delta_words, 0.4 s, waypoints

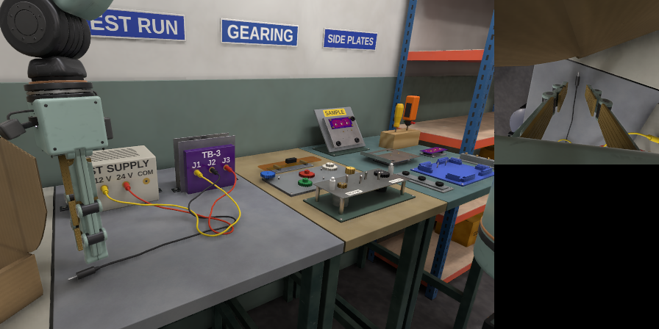R -266 293 457, 7 99 -8, -65 10 75, 48. Base. Camera 355, 0 31 95, 100 -1 0

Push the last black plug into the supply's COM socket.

R left 2 down 35 near 4 tipaway 1 ccw 1 close 28 B500500500
